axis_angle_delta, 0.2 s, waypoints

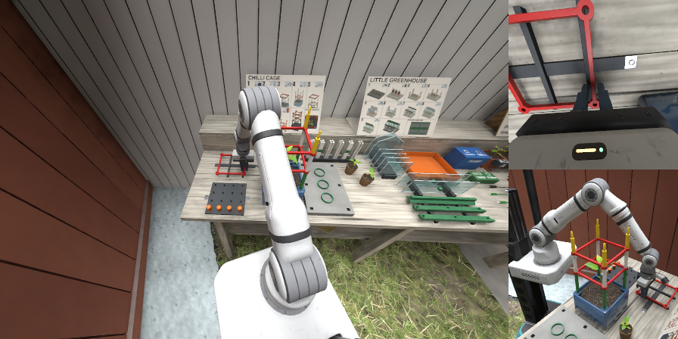R 633 -21 26, -1 0 -100, -35 -94 1, 17. Base. Head -18 48. Camera -1 126 735, 64 -21 -74, -31 -95 0

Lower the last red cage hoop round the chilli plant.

position: 0.0 0.0 -0.2; rotation: 0.01 -0.16 -0.99 0.5; gripper: 0.0
base: 0.0 0.0 0.0
head: 1.0 0.2
